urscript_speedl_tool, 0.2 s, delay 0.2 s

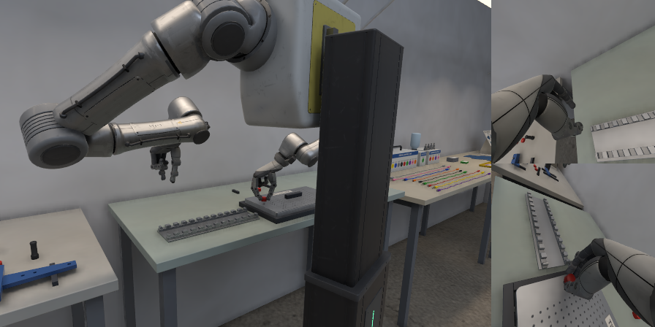R 76 341 1128, 0 100 0, -99 0 16, 14, tips 16 33 134, 26 63 135, 7 64 136, -11 47 60. L -246 224 941, 0 100 0, 78 0 -63, 20, tips 15 -26 134, 17 -76 136, 7 -47 80, -11 -43 71. Base. Camera 1261, 0 18 98, 100 -2 0

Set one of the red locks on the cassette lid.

speedl(in_tool([0.000, 0.000, 0.023, 0.00, 0.00, 0.00]), a=5) # right
rq_move(255) # right
set_thumb([0.000, 0.000, 0.000]) # right
set_index([0.000, 0.000, 0.000]) # right
set_middle([0.000, 0.000, 0.000]) # right
set_ring([0.000, 0.000, 0.000]) # right
speedl(in_tool([0.000, 0.000, 0.000, 0.00, 0.00, 0.00]), a=5) # left
rq_move(207) # left
set_thumb([0.000, 0.000, 0.000]) # left
set_index([0.000, 0.000, 0.000]) # left
set_middle([0.000, 0.000, 0.000]) # left
set_ring([0.000, 0.000, 0.000]) # left
set_base([0.000, 0.000, 0.00])
